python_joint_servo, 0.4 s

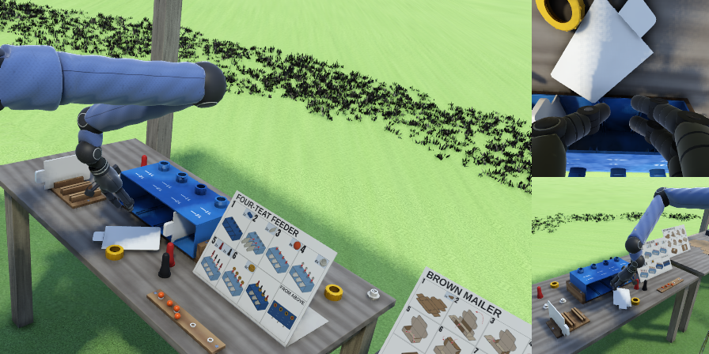R joints 86 35 -121 116 -69 -49 108, 702 -235 128, 49 -21 -85, 43 90 3, 26, tips 0 -25 176, 15 23 178, -15 23 178. Torso joints 886. Base. Camera -799 -1081 1093, 88 22 -43, 30 -94 14
arm.servo_j([1.495, 0.618, -2.118, 2.027, -1.204, -0.856, 1.888])
arm.gripper.move(0.026)
arm.move_thumb(0.000, -0.025, 0.176)
arm.move_index(0.015, 0.023, 0.178)
arm.move_middle(-0.015, 0.023, 0.178)
torso.move(0.886)
base.move(0.000, 0.000, 0.000)

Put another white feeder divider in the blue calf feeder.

arm.servo_j([1.488, 0.409, -2.076, 1.966, -1.367, -0.784, 2.112])
arm.move_thumb(0.000, -0.024, 0.177)
arm.move_index(0.015, 0.023, 0.177)
